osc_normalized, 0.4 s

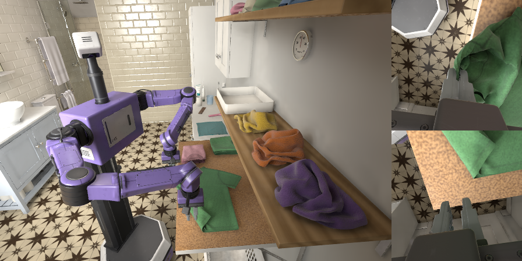R 576 -184 976, 0 0 -100, 90 43 0, 18. L 348 78 930, 1 0 -100, 90 43 1, 4. Base. Camera 815 -671 1647, -35 81 -47, 93 38 -3

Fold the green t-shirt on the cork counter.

[0.000, 0.000, 0.000, 0.000, 0.000, 0.000, 0.62, 0.001, -0.001, -0.004, -0.005, 0.007, 0.001, 1.00, 0.000, 0.000, 0.000]
